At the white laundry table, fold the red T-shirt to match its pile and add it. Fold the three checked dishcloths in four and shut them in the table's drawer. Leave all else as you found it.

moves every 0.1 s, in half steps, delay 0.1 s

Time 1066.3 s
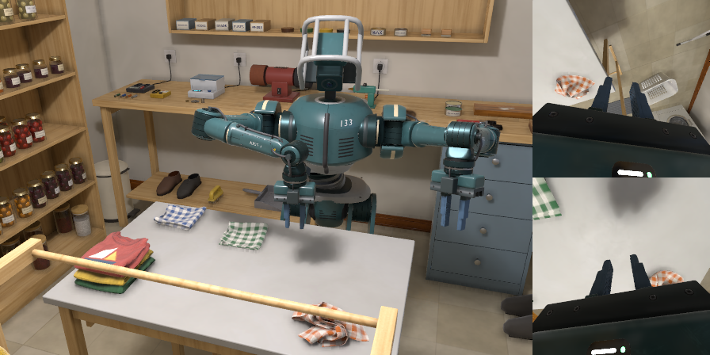C525 R513687560499600493598500480030e451623605 L604659508495597476563484424031e646631580

B503504501
B496497498
B492493496
B494494497
hold
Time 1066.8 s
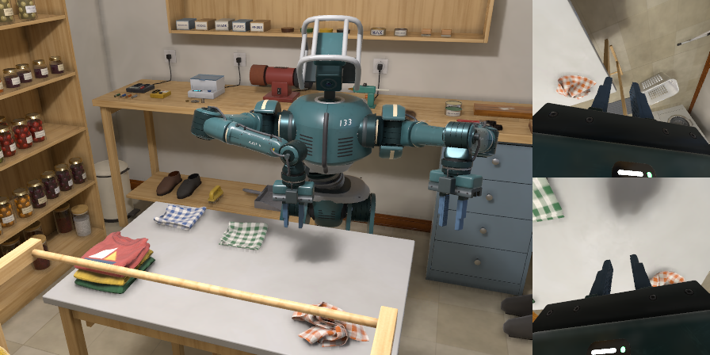C525 R510687564499600493598500479030e449623608 L601659510495597476562484423031e644631582

hold
hold
hold
hold
hold
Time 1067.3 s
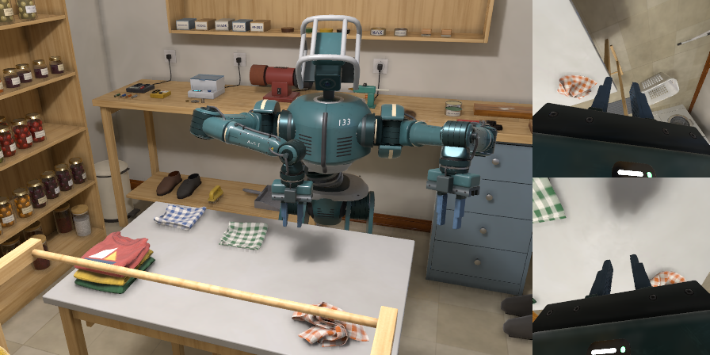C525 R511687563499600493598500479030e449623608 L602659510495597476562484423031e644631582

hold
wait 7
R502498490499494498500 L493504498500506497500
R503496479499488498500 L485508497498512494500
R504494468497480497500 L475512495498520491500
R505492459496476498500 L471512493498524488500
